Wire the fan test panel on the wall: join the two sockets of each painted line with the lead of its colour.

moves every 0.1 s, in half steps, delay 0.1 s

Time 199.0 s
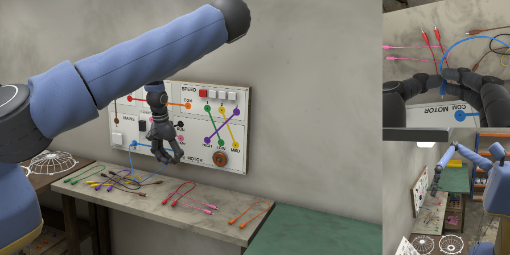C517 R477638593512598514420501560000t500483660i515501659m485508662e521503503

R513502546502480500500
R510504526t500518488i500489492m500483490
R502500508
Rt500519487m500482489
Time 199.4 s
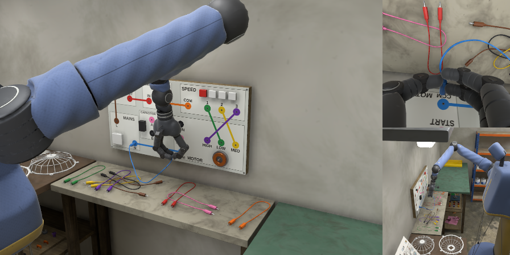C517 R479639603509598518410501543000t500483660i515501659m485508662e520504505

R498496498
hold
Rt500520486i500488491m500481488
hold
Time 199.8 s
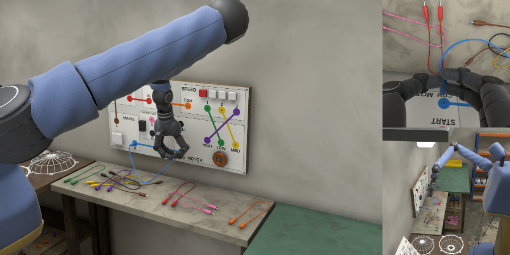C517 R479638603509598518410500543000t500483660i515500659m485508662e520504505

hold
Rt500522486i500487491m500480488
hold
Rt500522484i500487490m500479487
hold
Rt500523483i500486489m500477486
hold
hold
Rt500525482i500485489m500476485
hold
hold
Rt500526480i500485488m500475483
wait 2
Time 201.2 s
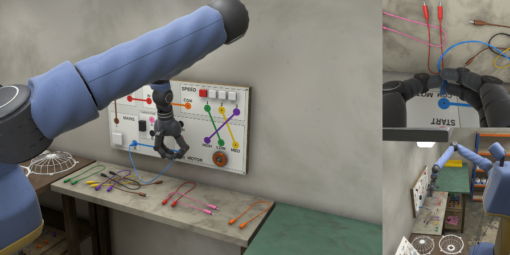C517 R479638603509598518410500543000t500484660i515499659m485509662e520504505

hold
hold
hold
hold
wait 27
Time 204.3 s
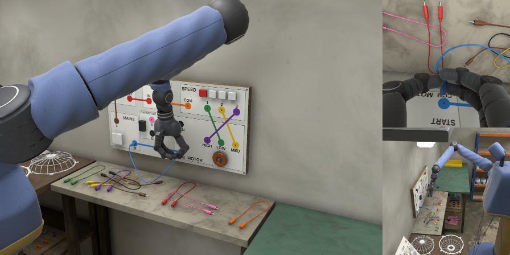C517 R479638603509598518410500543000t500484660i515498658m485509662e520504505

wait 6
R498500510
R502502520500502498500
R504504526
R503504528500502500500
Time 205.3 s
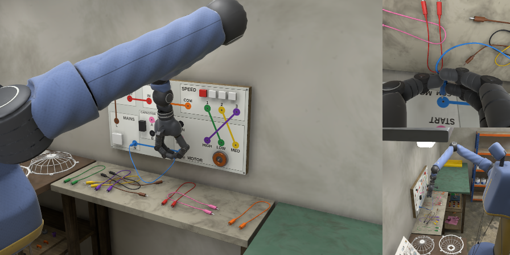C517 R480639606510598518410501544000t500484660i515498657m485509662e519505507

R504504522
R504504514
R502504508
R502504506
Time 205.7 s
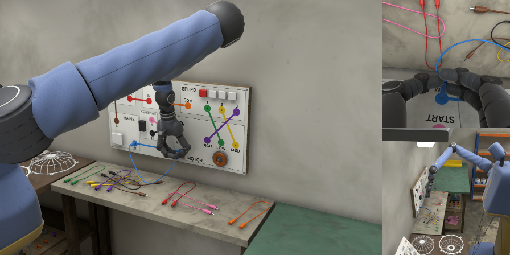C517 R481641611510598518410501544000t500484660i515497657m485509662e518507510

R502502506
R502500506e496502508
hold
hold
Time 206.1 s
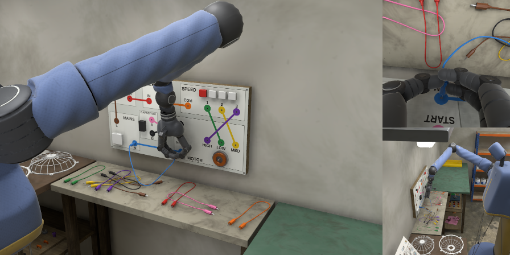C517 R482642612510598518410501544000t500485660i515496656m485509663e517507511

hold
hold
hold
hold
R500492502
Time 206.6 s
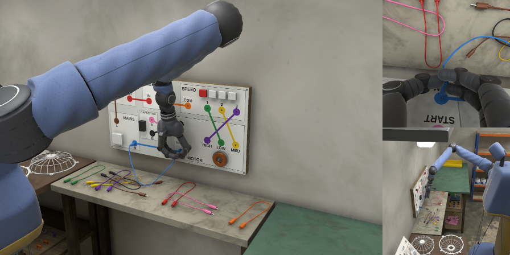C517 R482642612510598518410501544000t500485660i515496656m485509663e517507511

R500488502
R502486502
R504488504
R506490510
